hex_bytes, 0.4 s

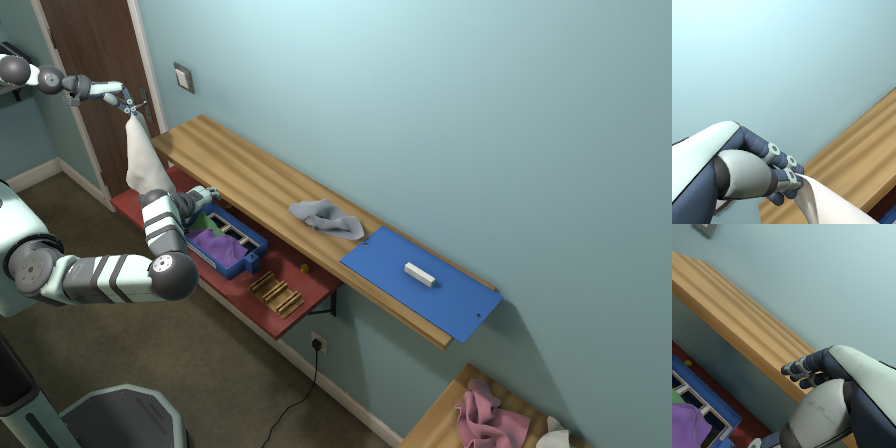R -353 956 1071, -7 91 40, 56 -29 77, 80, tips 13 -7 104, 17 84 106, 3 88 105, -11 88 102. L -534 767 1234, 45 89 0, -69 35 -63, 0, tips 12 -39 105, 19 -45 106, 4 -35 104, -10 -38 102. Base. Camera 2116, 1 69 73, 100 -1 0

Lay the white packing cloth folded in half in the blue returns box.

8C97D385C7A29458BE5C580288780280478C80380174E80580174C8017A87EE7E28226A9796FFF800800800800800800800800800800800800800800800
